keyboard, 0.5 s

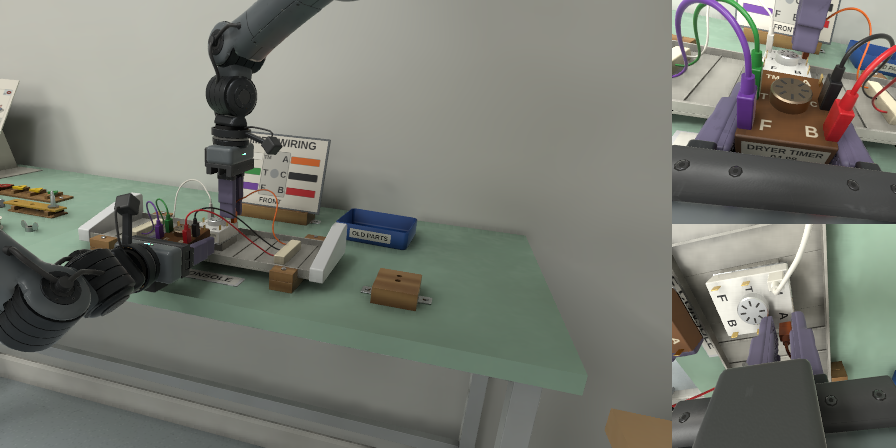R -180 246 835, 0 100 0, 25 0 97, 16. L -228 279 730, 26 7 96, 97 0 -26, 62. Base. Camera 309, 2 30 95, 100 -7 0

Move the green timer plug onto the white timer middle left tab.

R> a19 r21 s4 L> x10
